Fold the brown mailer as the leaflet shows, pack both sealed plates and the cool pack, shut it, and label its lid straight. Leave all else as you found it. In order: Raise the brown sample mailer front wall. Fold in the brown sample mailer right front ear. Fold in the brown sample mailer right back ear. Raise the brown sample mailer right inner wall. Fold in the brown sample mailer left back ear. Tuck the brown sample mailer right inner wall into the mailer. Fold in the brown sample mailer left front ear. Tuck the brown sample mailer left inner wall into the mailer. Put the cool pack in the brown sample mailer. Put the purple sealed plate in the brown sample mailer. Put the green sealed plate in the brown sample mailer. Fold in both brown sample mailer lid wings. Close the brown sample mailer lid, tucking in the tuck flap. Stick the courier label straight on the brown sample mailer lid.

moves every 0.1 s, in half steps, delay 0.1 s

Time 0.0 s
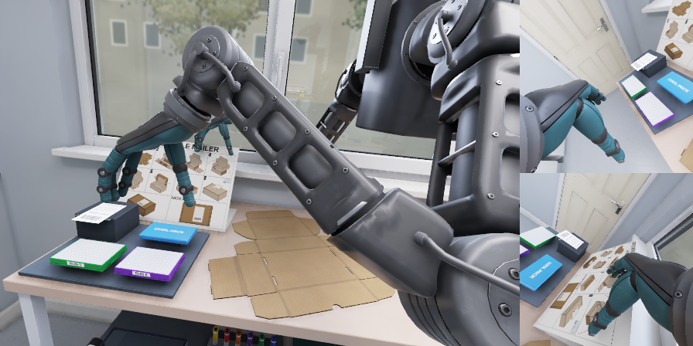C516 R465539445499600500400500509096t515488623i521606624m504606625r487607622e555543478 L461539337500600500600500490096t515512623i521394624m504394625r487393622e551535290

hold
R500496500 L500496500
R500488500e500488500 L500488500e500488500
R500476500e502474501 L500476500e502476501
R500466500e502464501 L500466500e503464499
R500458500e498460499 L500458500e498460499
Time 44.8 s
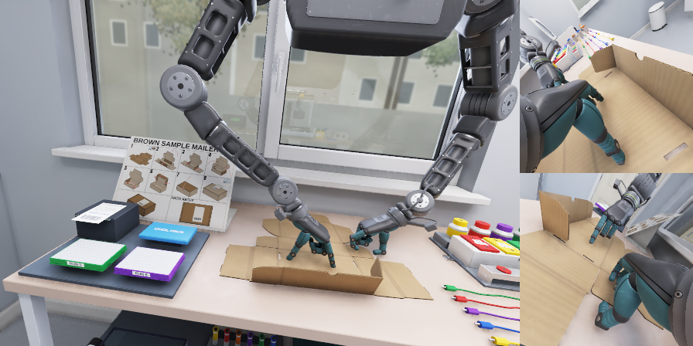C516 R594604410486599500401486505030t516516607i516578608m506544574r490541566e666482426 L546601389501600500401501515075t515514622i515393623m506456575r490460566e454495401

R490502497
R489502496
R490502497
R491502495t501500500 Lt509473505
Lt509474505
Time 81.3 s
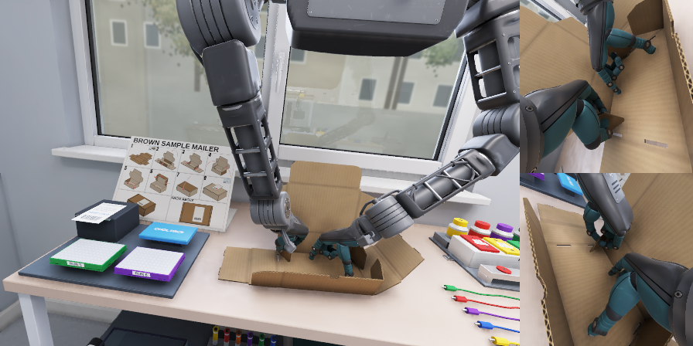C516 R557601384499600500438500579072t515487622i515604624m506544574r490541566e644498383 L531595393490593536419514444000t514464606i519450608m507455559r490457556e484470347

R508474502
R506448497t500500501i500495501
R506420494t498498501i501509498
R499400493501506498500t497497500i501513497e539474487 L498514503
R490396497503512499500e526480482 L498516503
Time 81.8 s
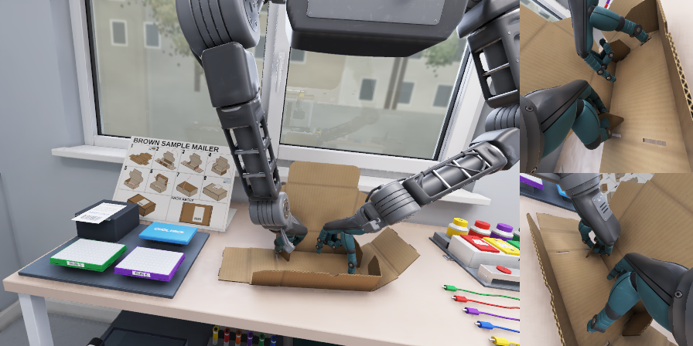C516 R558590383500600500439500579065t517489623i514594626m506544574r490541566e650495381 L531595393490593536419514443000t514464606i519450608m507455559r490457556e483470347

R481402496505520503500e509486471
R476412498510530503500i500502499e490492460 L497516505
R470424500510534503500i500501500
R466432499510536503500 L496516507
R467436502511536504500
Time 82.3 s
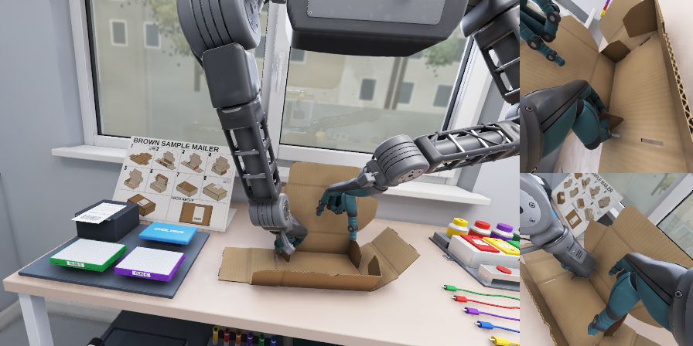C516 R553565382498600505457495590072t515488623i515605624m506544574r490541566e651491373 L531596393490593537419514443000t514464606i519451608m507455559r490457556e484470347

R466438499511536504500
R468440505510536503500
R469440515511536501500
R478452536509528500500e458506486
R489476556504514500500e481512510
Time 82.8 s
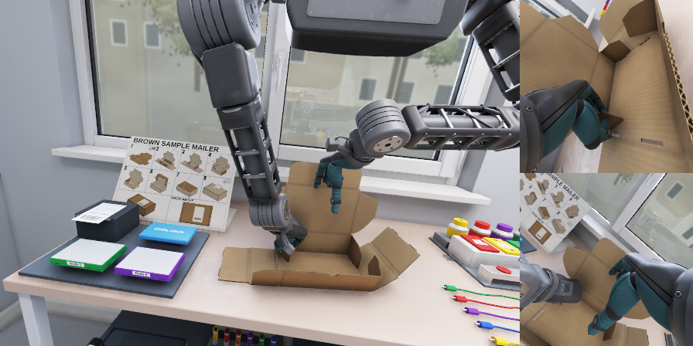C516 R545548383499599515489485598072t515488623i515606624m506544574r490541566e638491362 L531596393490593537419514443000t514464606i519451608m507455559r490457556e484471347

R500498573502506501500e498514524
R503508577
R503516577i500502499
R504524575
R504530571
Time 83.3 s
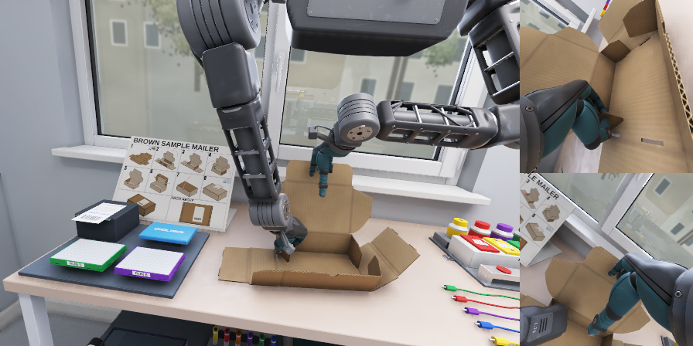C516 R544546401499599517496483599071t515488623i516603625m506544574r490541566e636495367 L531596393490593536419514443000t514464606i519451608m507455559r490457556e484470347

R503532564i499504499
R502520533
R500496484i499504498e503500499
R504478443
R513472423502500501500
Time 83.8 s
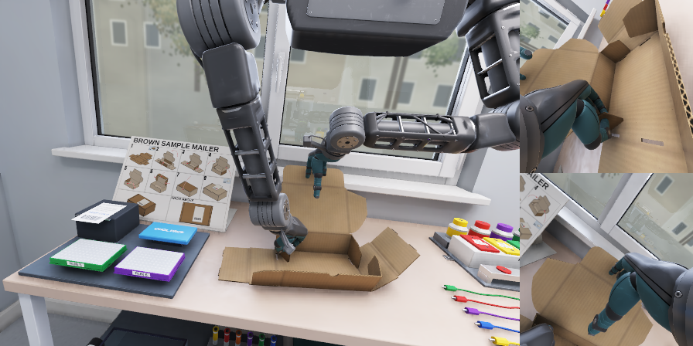C516 R544551411499599517496483598072t515488623i515607623m506544574r490541566e636497371 L531596393490593536419514443000t514464606i519451608m507455559r490457556e484470347

R535482421503504502500
R562500434507508504500i500499500
R583514450508508507500i500498501
R590522461508508507500
R593524465509510505500e564468508
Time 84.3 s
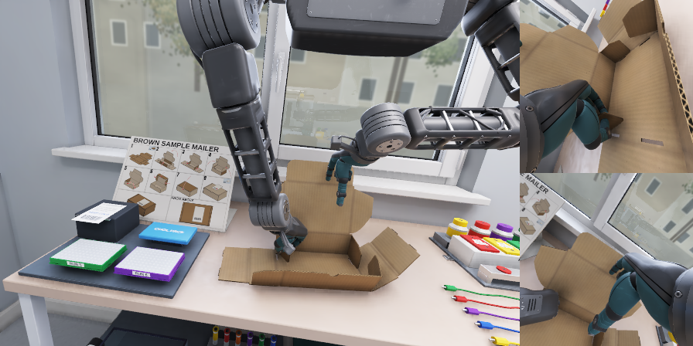C516 R557548392497598521501479598072t515488623i515607622m506544574r490541566e647489365 L531596393490593536419514443000t514464606i519451608m507455559r490457556e484471347

R593524465509510505500
R594526467509510505500
R593526465508510507500
R593524465508510507500
R593524465509510505500
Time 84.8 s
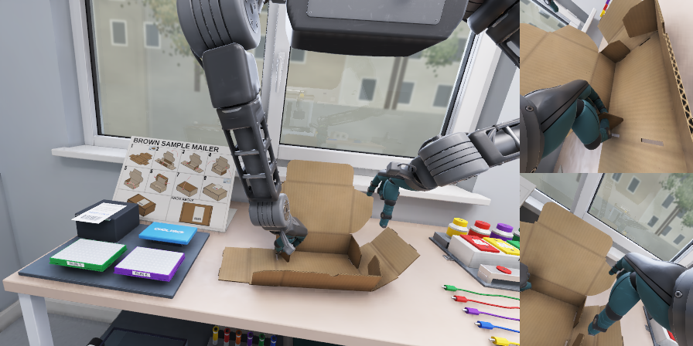C516 R582555383494595529511472595072t515488623i515606623m506544574r490541566e663480366 L531596393491593536419514443000t514464606i519451608m507455559r490457556e484471347

R592526467509508505500
R592526467509508505500
R591528468509510505500e517486507
R589534467508510507500
R574552475506506506500
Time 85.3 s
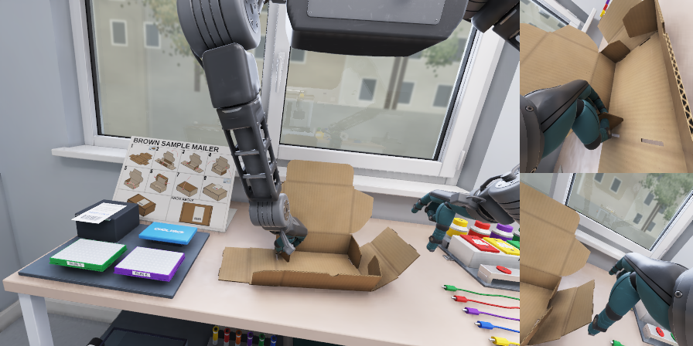C516 R607561374491592537521465591072t515488623i515606623m506544574r490541566e670474367 L531596393490593536419514443000t514464606i519451608m507455559r490457556e484471347

R553574484503502502500
R526582494502498501500 L496516507
R512576500500496500500
R506554501
R501524503
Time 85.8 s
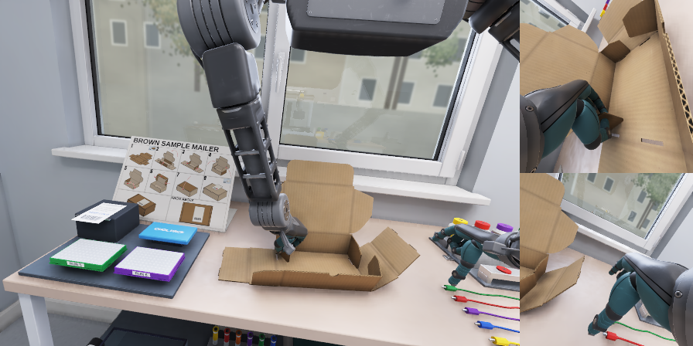C516 R620579370489590541523462590072t515488623i515606623m506544574r490541566e664479367 L531596393490593536419514443000t514464606i519451608m507455559r490457556e484470347

hold
R499500502
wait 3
Ri501500500m500500505r500499502
Ri503500501m499505524r499499516
Ri505500501m498528544r498513542
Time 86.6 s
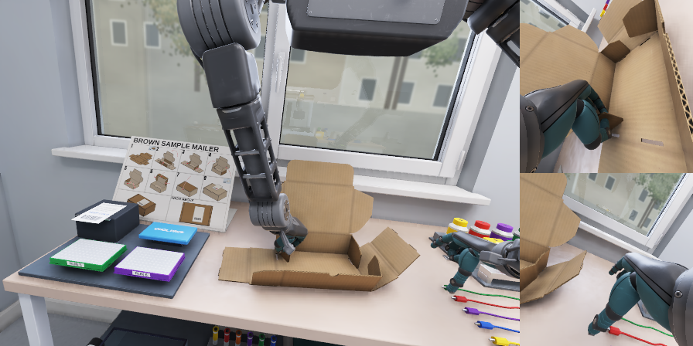C516 R620582370489591541522463590072t515488623i515606623m506543575r490540566e662481366 L531596393490593536419514443000t514464606i519451608m507455559r490457556e484471347

Ri505500501m497551545r497544553
Rm496555527r498559539
Rm501533507r499553515
Rm501518499
Rr500513498
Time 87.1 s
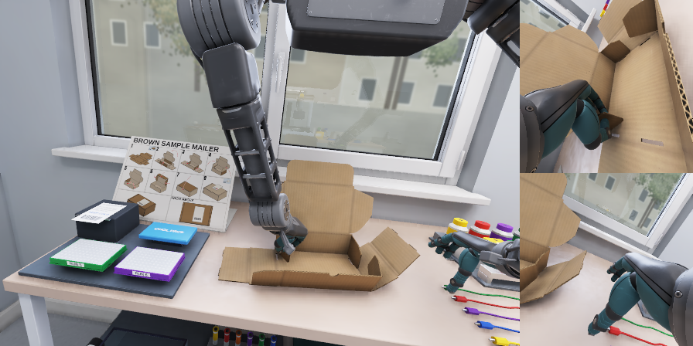C516 R620582370489591540522463590096t515488623i521606624m502598626r487593623e662481366 L531596393490593536419514443000t514464606i519451608m507455559r490457556e484471347

hold
Rm500502500
Rt500497500i501503499m500492501r500495501
Rt501492497i501494502m500492501
Rt503489496i501492503m500492501r500495501
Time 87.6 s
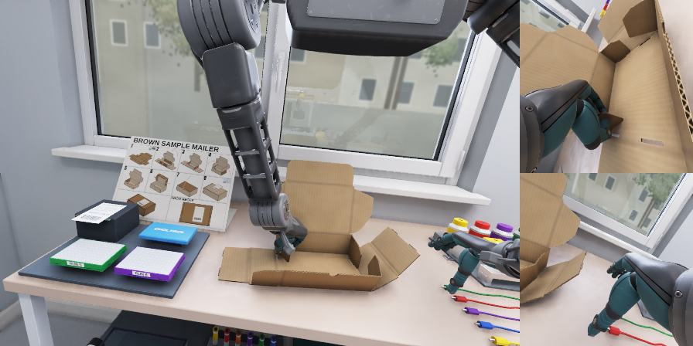C516 R620582370489591541522463590096t515486622i521607624m504602626r487604622e662481366 L531596393490593536419514443000t514464606i519451608m507455559r490457556e484471347

Rt502487493m500492500r500497500
Rt501488494i500492502m500492500r500497500
Rt500492496m500492500
Rt500496498m500492500r500497500
Ri500502500m500493500
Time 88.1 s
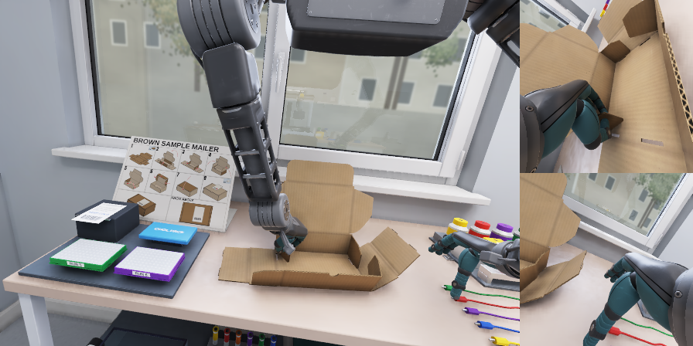C516 R620582370489591541522463590096t518473617i522592628m504590626r487598623e662481366 L531596393490593536419514443000t514464606i519451608m507455559r490457556e484471347

Rm500494499
Rm500497499r500498500
Ri500498500
Ri500496501
Ri500496501r500499499
Ri500496500r500499499
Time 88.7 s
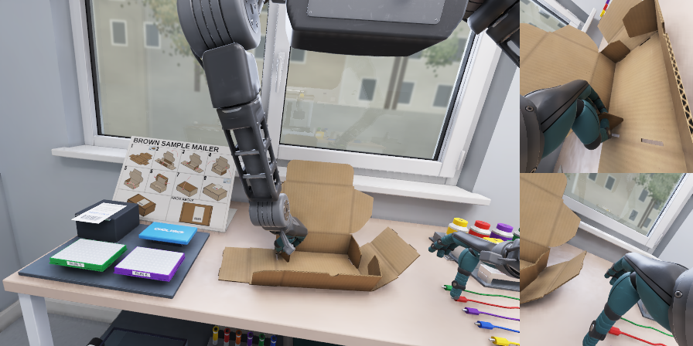C516 R620582370489591541522463590096t518472616i522592628m504583625r488595623e662481366 L531596393490593536419514443000t514464606i519451608m507455559r490457556e484471347

Ri500501500r500498499
R500500504i500501500
Ri500498500
Ri501500500
Ri500501500
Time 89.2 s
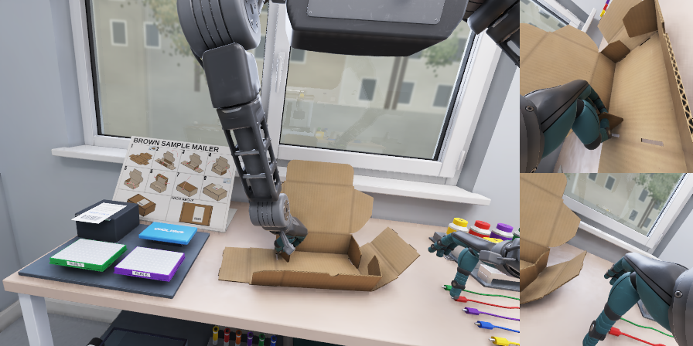C516 R620582370489591541522463590096t518471616i522590628m504583625r488593621e662481367 L531596393490593536419514443000t514464606i519451608m507455559r490457556e484471347

Ri500499500
R498502503i500499500
R482504515i500501500
R460506530498498499500i500499500
R440504530499502497500i500499500
R430498518506508494500i500501500
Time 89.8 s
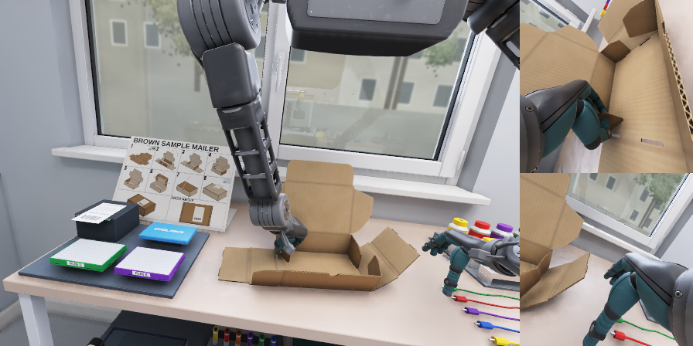C516 R616583373489591540522463590096t518471616i522591628m504583625r488593621e661482367 L531596393490593536419514443000t514464606i519451608m507455559r490457556e484471347

R423494503510514490500i500499500
R421490497511518485500i500499500
R419488494510520483500i500501500
R418488495510520478500i500502499
R425492507507514479500i500502499e409516474
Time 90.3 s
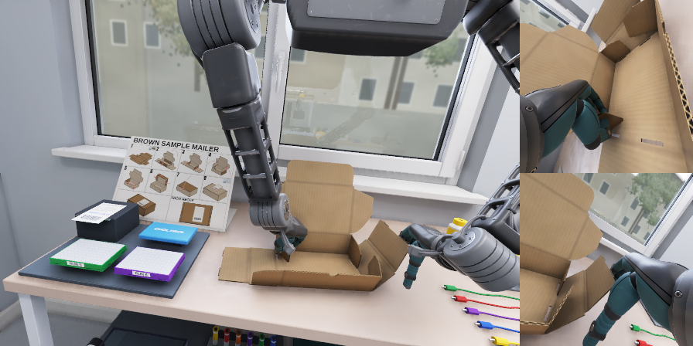C516 R596581374504588547529454584096t518471616i522590628m504583625r488593621e644489361 L531596393490593536419514443000t514464606i519451608m507455559r490457556e484470347

R436494520504506484500i500502499
R456496530503494490500
R462498539502484497500t501496497
R472502535500474500500
R474502527499466502500i500501500
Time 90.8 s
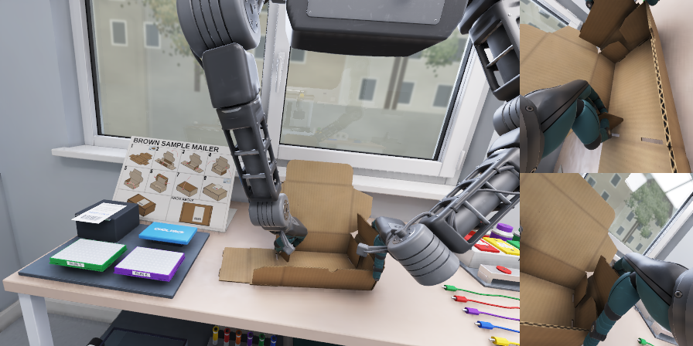C516 R581579379516585551523447581096t517470615i522593627m504583625r488593621e630492359 L530596393490593536419514443000t514464606i519451608m507455559r490457556e484471347

R477504517495462502500t499499499
R481506514488464500500t501500500
R482508513484466500500t502501501i500501499
R480510512481466501500
R479512509478468499500
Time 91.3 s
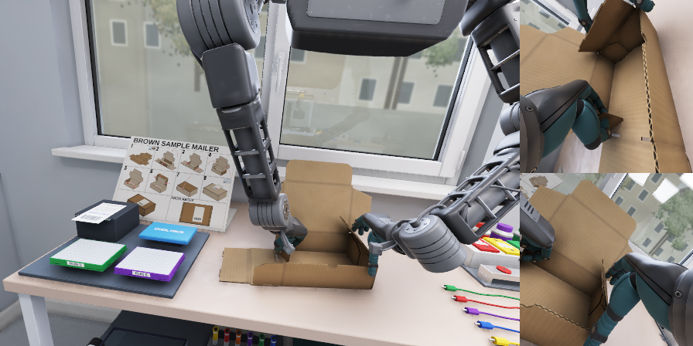C516 R575581383499589546496454589096t517467613i520593627m504583625r488593621e641492365 L531596393491593536419514443000t514464606i519451608m507455559r490457556e484471347

R480514507476470498500
R480516507475472495500t495501500
R481518505472474493500t494502501m501500501
R479520504471474491500t496502501
R481520501474474490500m502498502
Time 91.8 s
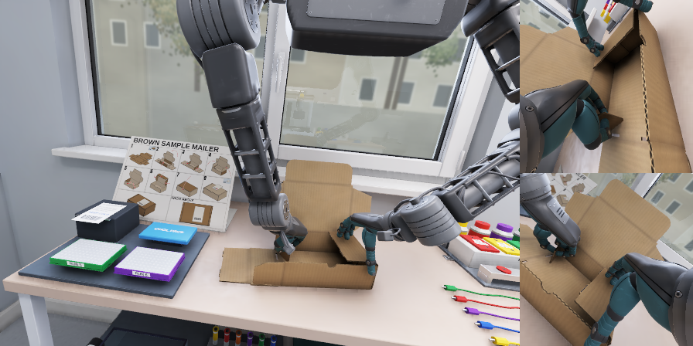C516 R569584384493597524470475592096t514469613i521595626m503584625r488593621e651491371 L530596393491593536419514443000t514464606i519451608m507455559r490457556e484471347

R482520499474474490500t497502501
R483522497473476487500t499503502m501497501
R493524501473490487500e497508517
R503524504473508487500 L497514505
R515522506475522488500t500497498m498501499 L497514505498500499500
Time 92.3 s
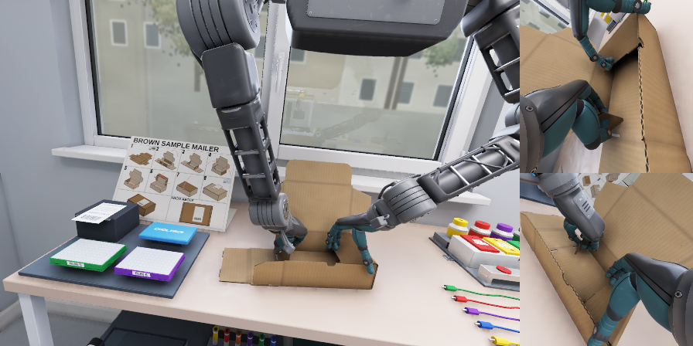C516 R565589382501600499451501587096t512472615i521595626m505582626r488593621e653492376 L530596393491593536419514443000t514464606i519451608m507455559r490457556e484470347

R521518507480532491500t500496497m499502499r500498501
R526510507489536496500r499496501
R527502506498536499500t498498498r498495501 L499516506
R520500504503524499500t498499499r497494501
Rt499500500r497495500
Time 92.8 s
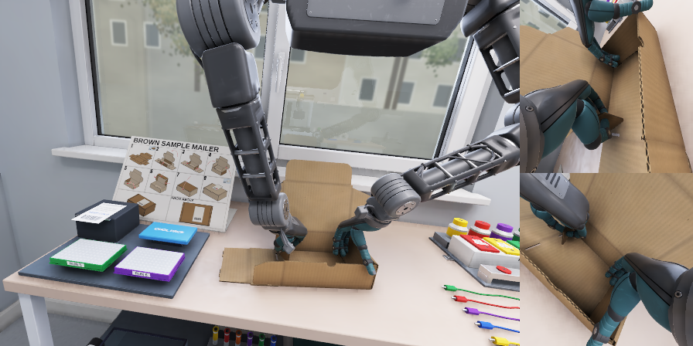C516 R569592383503599484476516596096t512468613i521595626m504583626r488593622e651491373 L530596393490593536419514443000t514464606i519451608m507455559r490457556e484470347

hold
hold
hold
R510496503487494495500t497504503r501503499
R513492505474486493500t495506503r502505499
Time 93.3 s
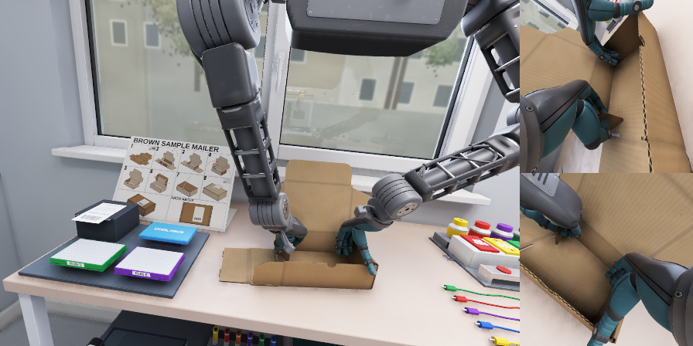C516 R570592383503599485480515597096t512467612i521595626m504583626r487590622e651491372 L530596393490593536419514443000t514464606i519451608m507455559r490457556e484470347

R515492506473480492500t494505502r502506499
R513494505477474492500t495499498e519502536
R513496505482468492500t500497498r497502500
R514498503487464495500t503496498r495498501
R515500502495462497500t504497499r494495502
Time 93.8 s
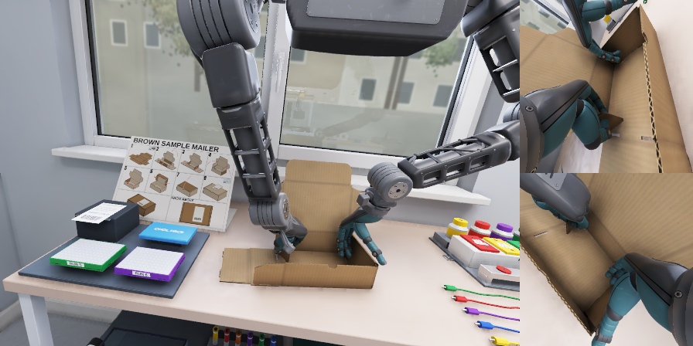C516 R573590383515593466463537585096t506473615i521595626m504583626r490596621e656491379 L530596393490593536419514443000t514464606i519451608m507455559r490457556e484470347

R512502502498476499500r495493502
Rt502499500r496491501
Rr498493500
R502500501r501494499
Rr504497499
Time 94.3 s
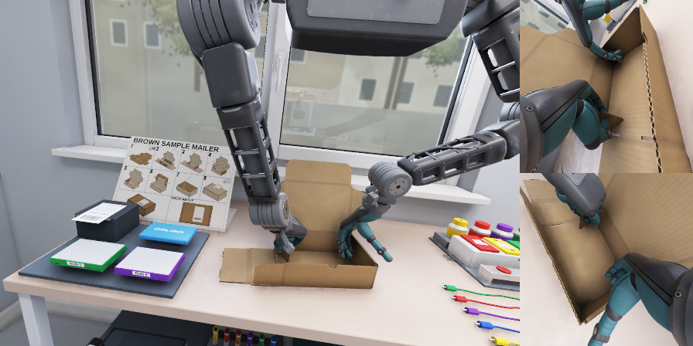C516 R575590383521592467449539576096t511470614i521595626m504583626r485591622e658491383 L530596393490593536419514443000t514464606i519451608m507455559r490457556e484470347

Rr506499498
Rr506501498
Rr504503499
Rr499503500
Rr495501502
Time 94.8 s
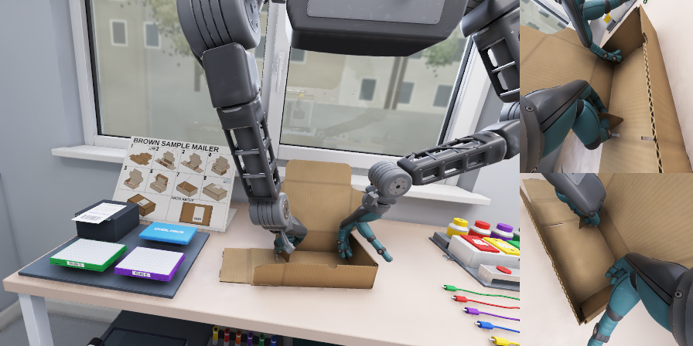C516 R575590383522592467449539576096t511470614i521595626m505583626r492593620e658491383 L530596393490593536419514443000t514464606i519451608m507455559r490457556e484470347

Rr494498502
R506502501502492501500r494496503
R511504501502480501500r494495502
R516506500502474501500
R518506501503472502500r498497500
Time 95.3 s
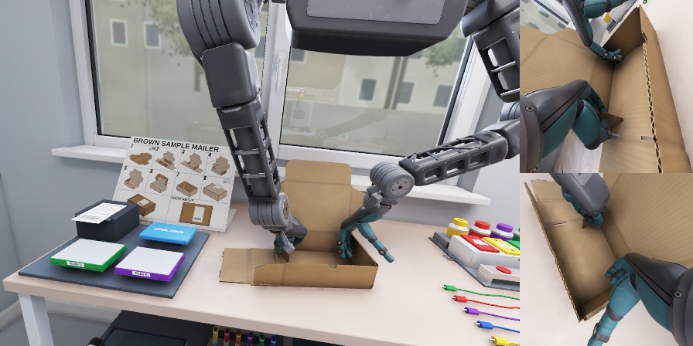C516 R576590383523592469443538573096t511470614i521595626m504583626r486592623e659491384 L530596393490593536419514443000t514464606i519451608m507455559r490457556e484470347

R519506499503470502500r502499498
R520508502503466502500r505503498
R519508504503464506500r506504497
R516508504503462511500r506504498
R513508505502462513500r503502499
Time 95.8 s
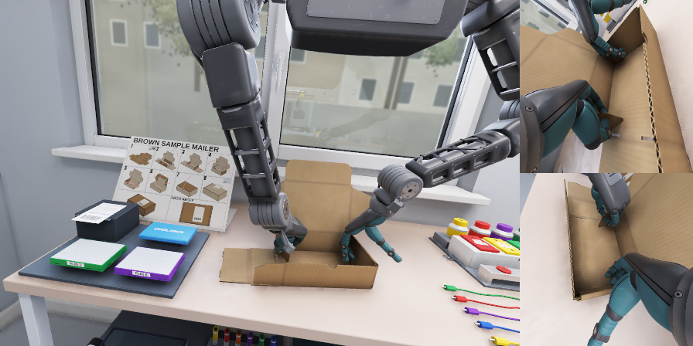C516 R580591383527594480423534554096t511470614i521595626m504583626r489594621e663489389 L530596393490593536419514443000t514464606i519451608m507455559r490457556e484470347

R512508507501464514500m499499499r499499501e517492539
R510508508500466516500m498497499r497498502
R510508508498466515500m498497499r497497502
R509508509497466517500m498497500r498498501
R508508511497468521500m499497501
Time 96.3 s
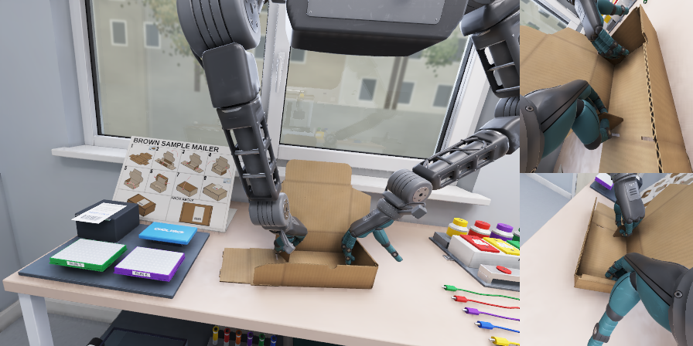C516 R582593385519598489406521525096t511470614i521595626m503583624r489594621e667486398 L530596393490593536419514443000t514464606i519451608m507455559r490457556e484470347

R506508510496470523500m500498502
R504508509496470520500m502500502
R503508506497478514500m504501501
Rm504502500
R500500500499498502500m503502498
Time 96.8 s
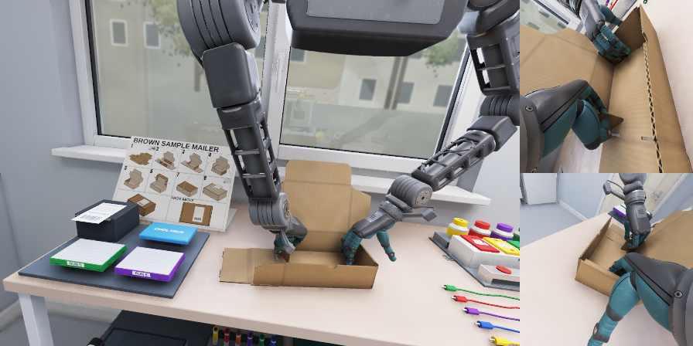C516 R583595387504599490400504498096t511470614i521595626m504583627r488593622e668485411 L530596393490593536419514443000t514464606i519451608m507455559r490457556e484470347

Rm501502498
Rm498500498
Rm495496498
Rt505501501i500496500m496499499r500491500
Rt505510506i500487501m499500501r499487500
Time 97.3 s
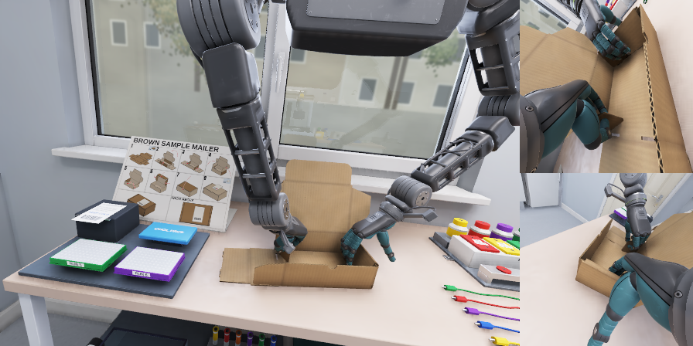C516 R582595387503599490400503497096t511470614i521595626m505586624r488592622e668485411 L530596393490593536419514443000t514464606i519451608m507455559r490457556e484470347

Rt503520509i502490501r499487500
Rt498517507i503487500m501499501r500499500
Rt497527507i502487500m500491501r500502500
Rt497530504i500491499m499494502
Rt499532502i497502498m499494502r500492500
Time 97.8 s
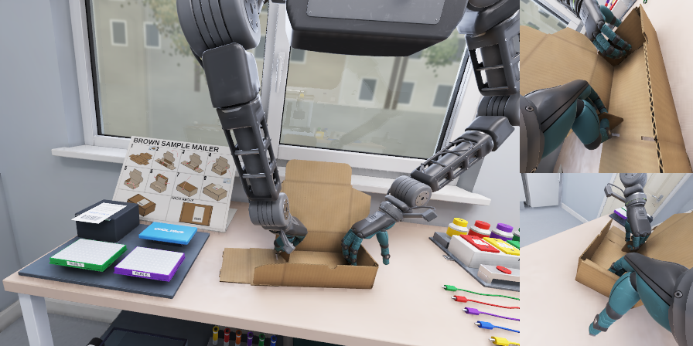C516 R582595387503599490400503497077t513491624i524581627m504584625r487584622e668485412 L530596393490593536419514443000t514464606i519451608m507455559r490457556e484470347

Rt502533498i497505498m499494502r500489500
Rt505532494i498493499m499494502
Rt506531491i501494502m500494502r501492499
Rt506529487i502487498m500494501r501491498
Rt506526484i502487498m501493501r501490497
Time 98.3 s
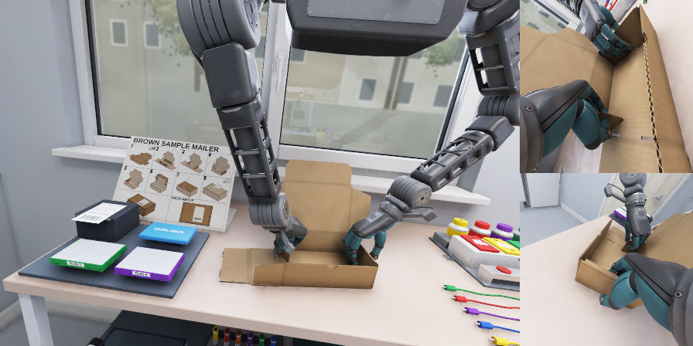C516 R582595387503599490400503497020t516542622i521576626m502577629r487576622e668485411 L530596393490593536419514443000t514464606i519451608m507455559r490457556e484470347

Rt506524482i501487498m501493500r501491497
R500500500t506523480i500487497r500493498
Rt505523480r500494499 Lt505483491i503514489m500500502
R500506500m500494499r499495500 Lt503492496i502507495
R500516500t504522481r499496500 Lt500501500i500500501m500500501
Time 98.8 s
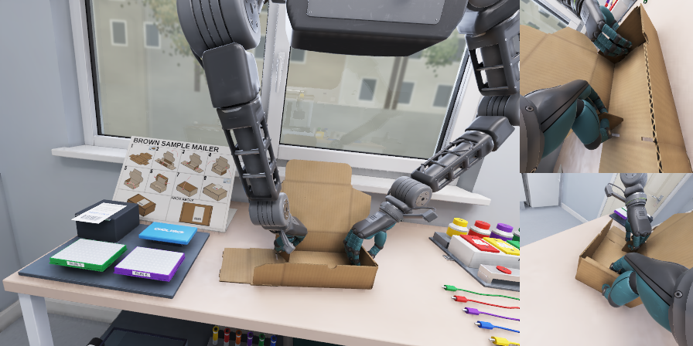C516 R583595387503599490400503497004t520554615i525573625m503574630r488573621e668485411 L530596393490593536419514443000t514464606i519451608m507455559r490457556e484470347

R500518500t503522482r498497501 Lt500503500i500498501
Lt500504500i499495501m500500501
L493506505493506496500t501508500i498486500m500501505r500501503
R497514501 L492490507486512492500t503508500i499489499m500502511r500501505
L490474510482518488500t504506500m499501515r500501505
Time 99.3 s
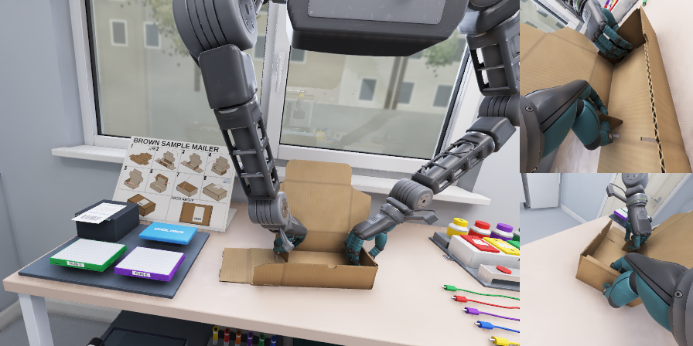C516 R583596387501599490400501497004t519555613i525574625m503574631r486575622e668485411 L530596393493594533418513445007t514471606i518442609m507455560r490457558e482471348

L493466508480520487500m499500512r500501505
L494464506480520487500t501499500m499499508r500501504
L497464505480518487500t500498500m500500503r500502504
L496464507479518488500
L495464504479520488500t500498500
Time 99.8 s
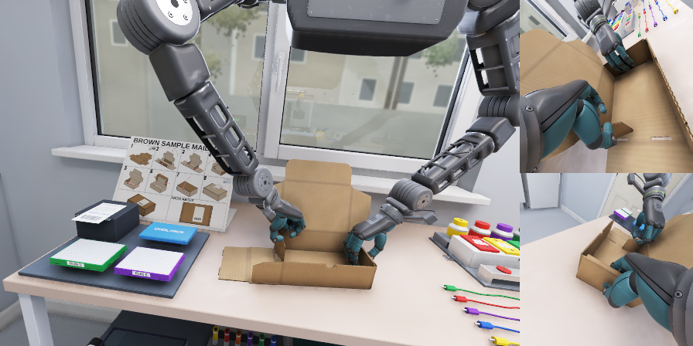C516 R582596387501599490400501497004t520556613i525574625m503574631r486574623e668485411 L529587394507599514410513457012t518474606i518438608m506456575r490460565e457469356

L495474502484514491500t500496500
L496490500493506496500t500494499
hold
Lt500498500
hold
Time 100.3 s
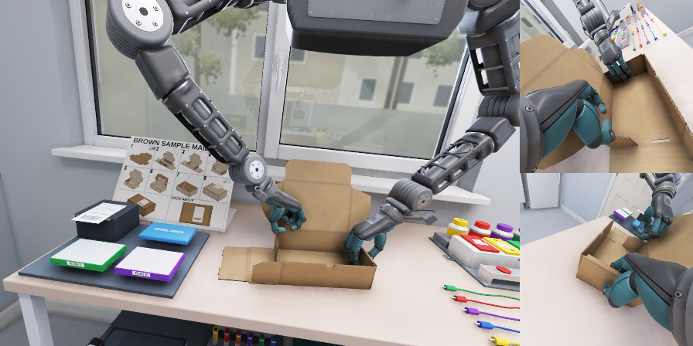C516 R582596387501599490400501497004t520556613i525574625m503575631r486574623e668485411 L528583393513599505408513464005t518468605i518438608m506456575r490460566e443470367

Lt500500501
L497500501
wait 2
L501500498t500499500i500501500
L523496488505504503500t500496500i500505500
L550492473512506507500
L574490457517508510500t500496500i500505500
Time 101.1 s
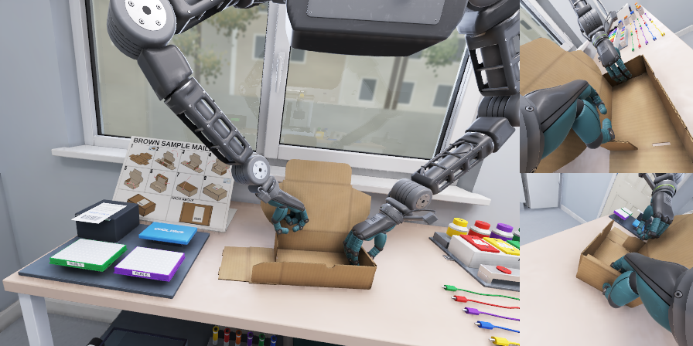C516 R582596387501599489400501497004t520556613i525574625m503575631r486574623e668485411 L532582392512599507407514466002t518466606i518440608m506456574r490460566e445470365

L587488450518508512500i501505500
L593486449520510513500i501505500
L589488451520510513500t500504500i501505500
L573490460516508509500t500500499i500502499m500500499
L552494472510504506500t501493496i501507496m500500497r500499498
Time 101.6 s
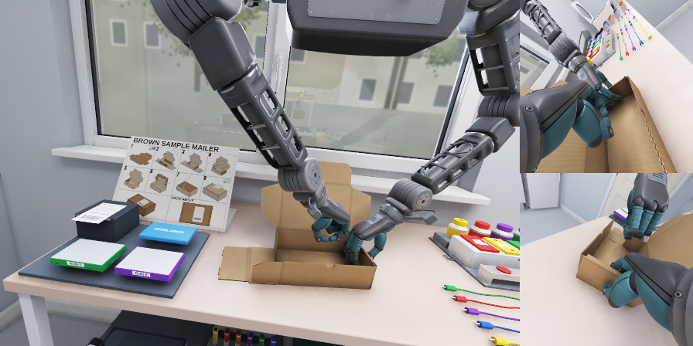C516 R582596387501599489400501497004t520556613i525574625m503575631r486574623e668485411 L556579380503597525403509476000t518464606i519448608m506456574r490460566e475464345

L541496479509504505500t500496500i500501500m499500500r500500501e548490488
L542496478509504505500t500497501m500500501r500500501e534498496
L546502480509506505500t500497501
L554514482507506504500t500496500
L553526491505504503500t501496497i501506497m500500499r500500499e546528516
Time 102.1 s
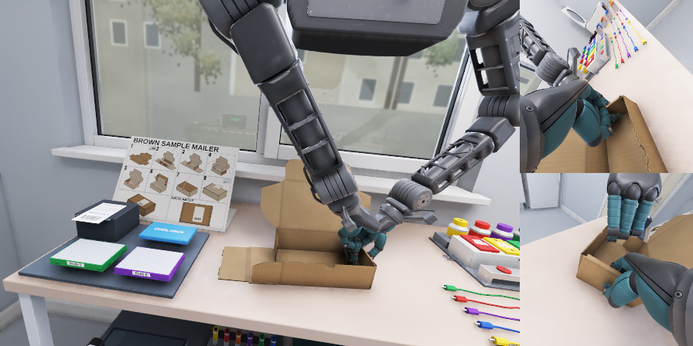C516 R582596387501599490400501497004t520556613i525574625m503575631r486575623e668485411 L569578375500594533402507480000t518460607i519448608m506457574r490460566e490462342

L544532495t500499498i500504498m500500497r500500497e535538524
L526526498500500500500t500499499
L512512500t500498499m500500497r500500497
L500504500m500500497r500499498
Lr500499498
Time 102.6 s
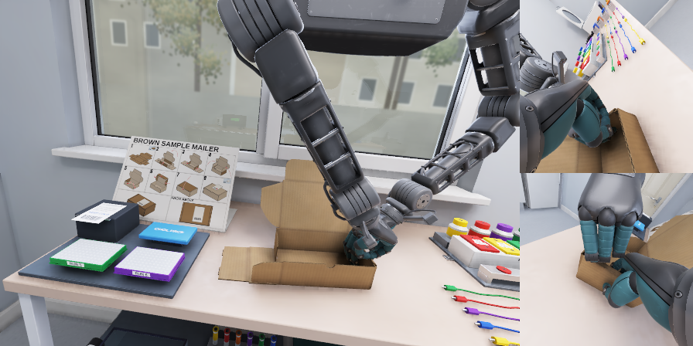C516 R582596387501599490400501497004t520556613i525574625m503575631r486574623e667485411 L577584374499594534402506481000t517461606i519449608m507456570r490460562e498468346

Lm500500498r500499498
hold
Li500502499
L496506500
L493512501t500498499
L493514501i500501499
L491518500
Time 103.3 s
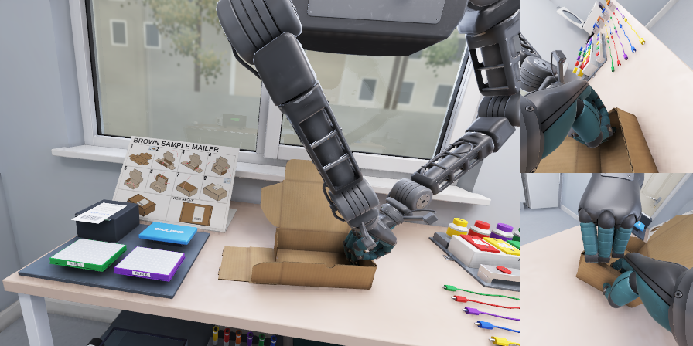C516 R582596387501599490400501497004t520556613i525574625m503575631r486575623e667485411 L577585374500594534402507481000t517461606i519450607m507456568r490459560e498469347

L489522499
L489526499t500499500
L488530498t500499500
L486532497
L486532497
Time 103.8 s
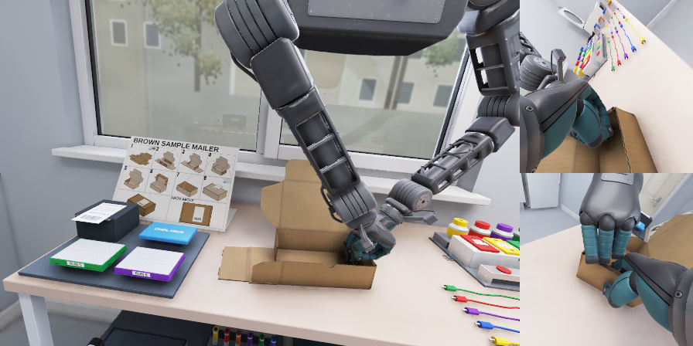C516 R583597387501599489400501497004t520556612i525575625m503575631r486575623e667485411 L577586375501594534402508481000t518461604i520449604m507456568r490459560e497470347

L486532497i500500503
L486532497
hold
hold
L496498500499500502500i500501502
L487488499502500505500t500500501i500499503r500500501
